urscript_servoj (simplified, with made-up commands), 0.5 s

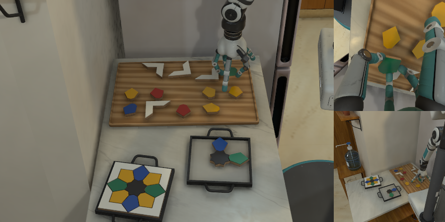R joints 11 24 130 -1 26 13, 444 -74 70, 0 -1 -100, 92 -39 0, 41, tips 0 -28 146, 102 -33 138, 18 23 146, -17 23 147, -102 -33 137. Torso joints 675. Base. Camera 347 1320 1138, 17 -72 -67, -98 -20 -4
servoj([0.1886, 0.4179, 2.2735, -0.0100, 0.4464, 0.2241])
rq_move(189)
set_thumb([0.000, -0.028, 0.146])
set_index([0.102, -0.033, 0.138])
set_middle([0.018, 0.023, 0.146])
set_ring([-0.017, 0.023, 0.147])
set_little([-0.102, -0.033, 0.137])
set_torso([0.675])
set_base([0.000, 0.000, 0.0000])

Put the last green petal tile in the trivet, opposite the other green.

servoj([-0.1801, 0.4475, 2.2157, -0.0045, 0.4792, 0.9539])
rq_move(212)
set_thumb([0.000, -0.025, 0.145])
set_middle([0.016, 0.022, 0.146])
set_ring([-0.015, 0.021, 0.146])
set_little([-0.101, -0.033, 0.138])
set_base([0.000, 0.000, -0.0001])
